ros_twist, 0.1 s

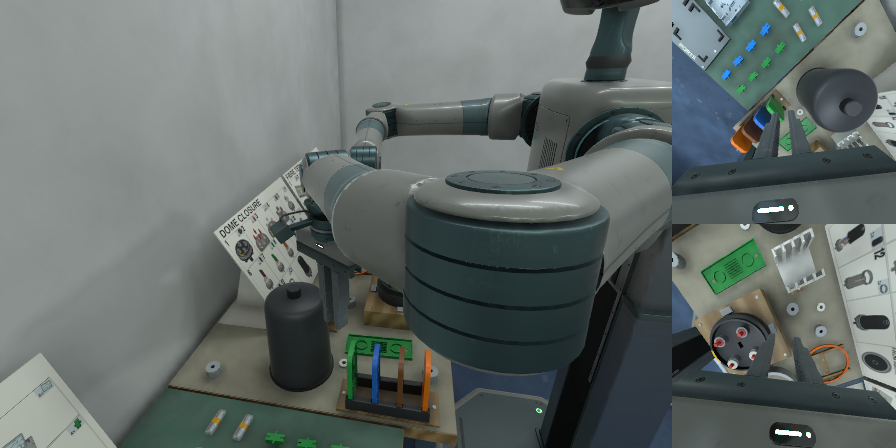R 495 -19 130, -1 0 -100, 85 -53 -1, 33. L 502 298 192, 0 0 -100, 83 -56 0, 16. Base. Camera 373 785 601, 22 -88 -41, -97 -22 -4

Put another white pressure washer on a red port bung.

right_twist: {linear: {x: 0.197, y: 0.023, z: -0.102}, angular: {x: 0.01, y: 0.00, z: -0.89}}
right_gripper: {position: 0.033}
left_twist: {linear: {x: 0.000, y: 0.000, z: 0.000}, angular: {x: 0.00, y: 0.00, z: 0.00}}
left_gripper: {position: 0.016}
cmd_vel: {linear: {x: 0.000, y: 0.000}, angular: {z: 0.00}}
